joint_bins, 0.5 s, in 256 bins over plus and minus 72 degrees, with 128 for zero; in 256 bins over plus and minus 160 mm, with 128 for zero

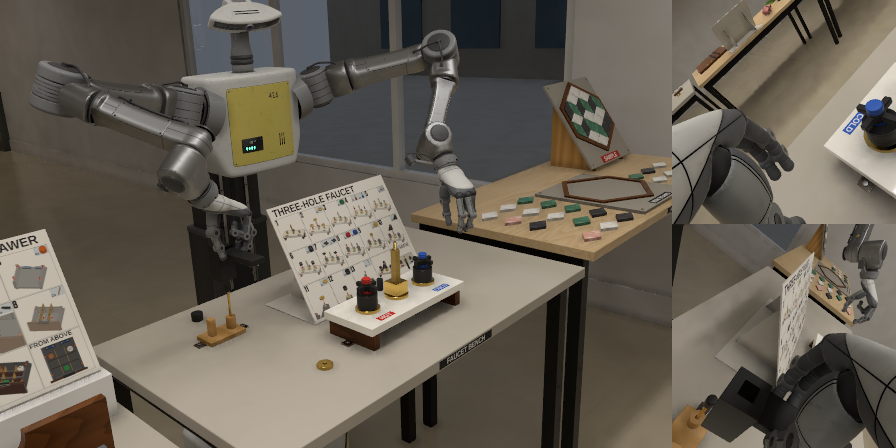R joints 88 93 -100 115 137 -52 -76, 485 -370 228, 0 0 -100, -4 100 0, 30, tips 15 28 134, 26 73 136, 6 73 135, -11 47 60. L joints 95 64 -126 117 26 -34 101, 640 213 172, 0 0 -100, -97 26 0, 46, tips 14 -20 134, 26 -82 136, 7 -82 135, -11 -44 71. Torso joints 807. Base. Camera 1692 -1122 717, -72 63 -30, 67 74 -6

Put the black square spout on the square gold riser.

141 111 134 122 129 126 149 37 128 128 128 128 128 128 128 128 128 128 128 128 128 128 128 128 128 128 128 114 128 128 128 128 128 128 128 128 128 128 128 128 128 128 128 128
